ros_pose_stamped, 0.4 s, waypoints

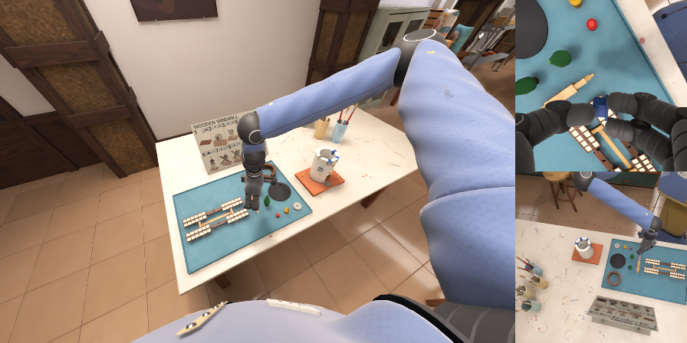R 549 -14 149, 0 0 -100, -97 24 0, 11, tips 0 -18 159, 15 15 160, -15 15 160. Base. Head -3 47. Camera 137 -8 782, 68 -3 -74, -5 -100 0
pose: {position: {x: 0.5490, y: -0.0139, z: 0.1493}, orientation: {x: 0.615, y: -0.789, z: -0.002, w: 0.001}}
gripper: {position: 0.0107}
thumb: {thumb_x: 0.0000, thumb_y: -0.0179, thumb_z: 0.1586}
index: {index_x: 0.0152, index_y: 0.0152, index_z: 0.1599}
middle: {middle_x: -0.0152, middle_y: 0.0153, middle_z: 0.1595}
base: {forward: 0.0000, left: 0.0000, turn_left: 0.000}
head: {pan: -0.048, tilt: 0.821}

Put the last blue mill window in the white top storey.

pose: {position: {x: 0.6274, y: -0.1375, z: 0.1845}, orientation: {x: 0.456, y: -0.890, z: 0.000, w: 0.003}}
gripper: {position: 0.0000}
thumb: {thumb_x: 0.0000, thumb_y: -0.0119, thumb_z: 0.1555}
index: {index_x: 0.0152, index_y: 0.0102, index_z: 0.1577}
middle: {middle_x: -0.0152, middle_y: 0.0117, middle_z: 0.1577}
head: {pan: -0.045, tilt: 0.821}
